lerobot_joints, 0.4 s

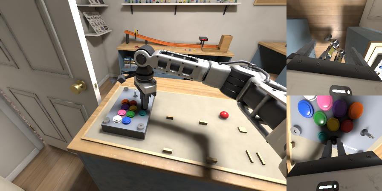R joints 82 35 -77 87 83 -98 -43, 498 -169 76, 0 0 -100, 100 7 0, 17. L joints 113 95 -82 133 -69 114 -92, 250 359 195, 0 0 -100, 71 -70 0, 110. Torso joints 387. Base. Camera 122 -30 415, 76 -27 -59, -34 -94 0
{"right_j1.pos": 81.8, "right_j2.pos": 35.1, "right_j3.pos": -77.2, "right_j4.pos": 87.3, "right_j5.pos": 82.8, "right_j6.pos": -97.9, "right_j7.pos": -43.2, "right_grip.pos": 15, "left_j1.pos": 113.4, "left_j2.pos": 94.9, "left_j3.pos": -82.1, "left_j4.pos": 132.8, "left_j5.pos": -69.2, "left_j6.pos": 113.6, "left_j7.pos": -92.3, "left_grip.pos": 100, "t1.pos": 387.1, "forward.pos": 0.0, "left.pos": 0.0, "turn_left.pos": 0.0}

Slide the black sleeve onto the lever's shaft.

{"right_j1.pos": 81.9, "right_j2.pos": 35.0, "right_j3.pos": -77.1, "right_j4.pos": 87.3, "right_j5.pos": 82.9, "right_j6.pos": -98.0, "right_j7.pos": -43.2, "right_grip.pos": 29, "left_j1.pos": 113.3, "left_j2.pos": 95.0, "left_j3.pos": -82.2, "left_j4.pos": 132.8, "left_j5.pos": -69.3, "left_j6.pos": 113.5, "left_j7.pos": -92.4, "left_grip.pos": 100, "t1.pos": 387.3, "forward.pos": 0.0, "left.pos": 0.0, "turn_left.pos": 0.0}
